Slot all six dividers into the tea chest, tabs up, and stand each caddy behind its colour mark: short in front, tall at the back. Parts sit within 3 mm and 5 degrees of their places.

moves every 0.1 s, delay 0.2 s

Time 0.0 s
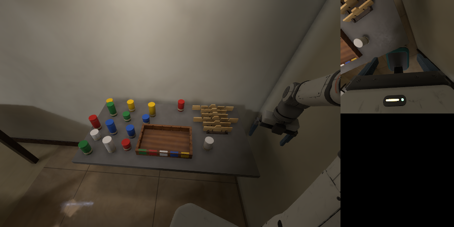C545 R601630340500600501591500458110e563522271

hold
B500500502
B500500507
B500500516
B500500527
R499500500 B500500537
B500501547
B500501557
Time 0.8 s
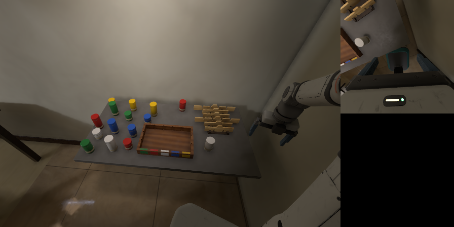C545 R601630341500600501591500458110e563522271

R499500500 B501501566
B500502575
B500503583
R499499500 B501504591
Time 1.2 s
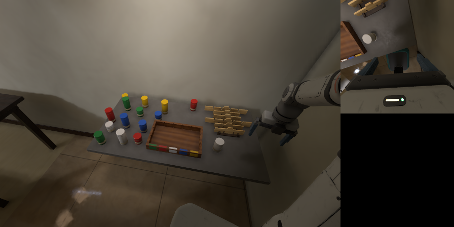C545 R600630341500600501591500458110e563522271

B501505598
B501505604
B500506609
B501508610
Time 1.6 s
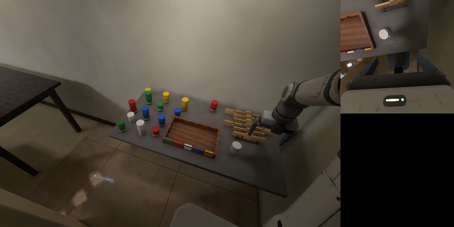C545 R600630341500600501591500458110e563522271

R499501501500499500500 B502510611
B499509614
R501499497 B499511615
B502516607
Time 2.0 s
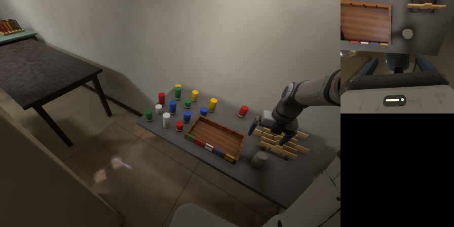C545 R600630340500600500591500459110e563522270

B500515607
B499514610
B502520604
B504522600
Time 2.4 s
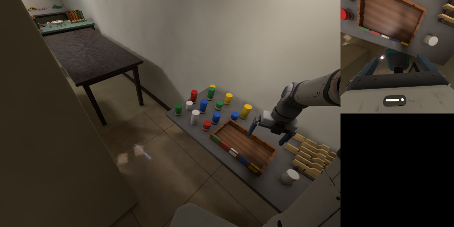C545 R600631340500600500591500459110e563522270

B502518598
B505522594
B509527574
R497504508 B504521559
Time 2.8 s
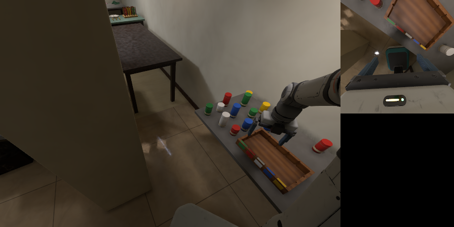C545 R600630341500600501591500459110e563522272

R505497493 B502520558
B502524552
B501524555
R501500499500501500500 B500523553
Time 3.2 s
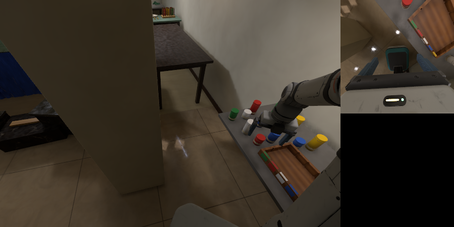C545 R600630342500600501591500459110e562522273

B501526541
B500527530
B499526523
B499527516
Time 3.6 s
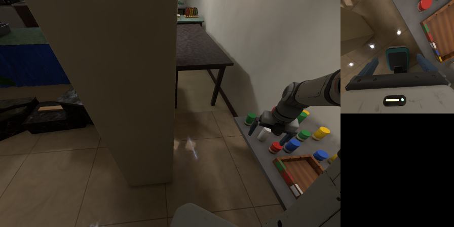C545 R600630341500600501591500458110e563522272

hold
R500501501
R501500499
hold
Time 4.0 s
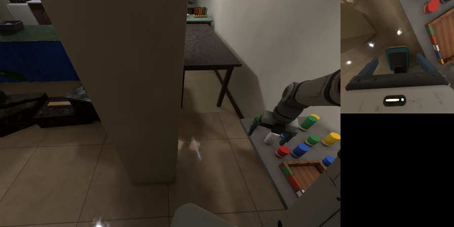C545 R600630340500600501591500458110e563522271

hold
B501500500
B505500500
B510500500
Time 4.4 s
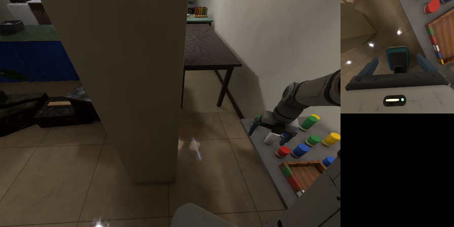C545 R600630341500600501591500458110e563522271

B517500500
B525500496
B531500492
B537499491
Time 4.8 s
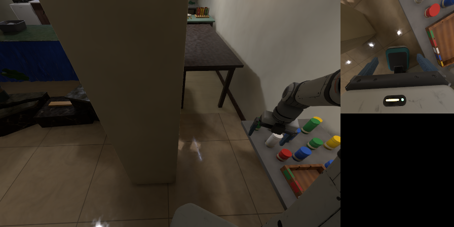C545 R600630341500600501591500458110e563522272

B543499491
B547498491
B549498491
B551498491
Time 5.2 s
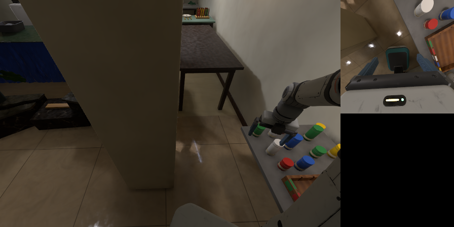C545 R600630341500600501591500458110e563522272

B552497491
B551497491
B548497493
B544497495
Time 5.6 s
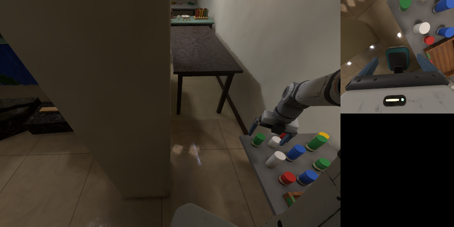C545 R600630341500600501591500458110e563522271

B540496497
B535496499
B529496502
B522496505
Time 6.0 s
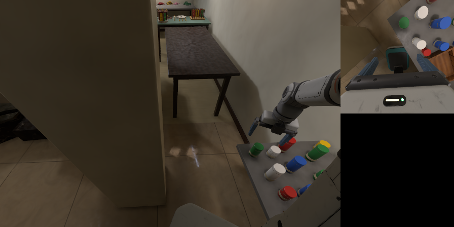C545 R600630341500600501591500458110e563522271

B514495506
B506495506
B502495502
B500496491
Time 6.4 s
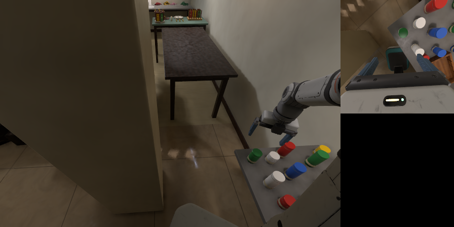C545 R600630341500600500591500458110e563522271

B500496476
R501500499 B500496457
B501495439
B501495424
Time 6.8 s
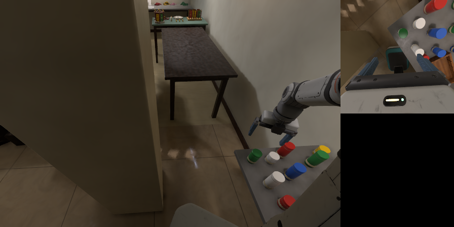C545 R600630341500600501591500458110e563522271

R501500500 B501495413
B501494403
B501493396
R500500499 B501492390
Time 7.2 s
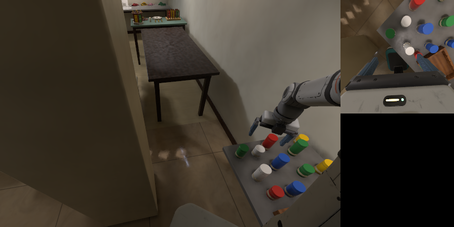C545 R601630340500600501591500458110e563522271

R500500499500501500500 B502491388
B501491389
R500499500 B500490389
B501487397
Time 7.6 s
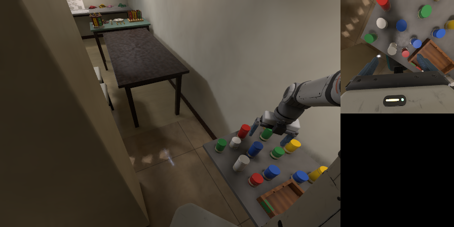C545 R601630340500600501591500458110e563522271

B501486407
B498487416
R496499499 B499483429
B499481446
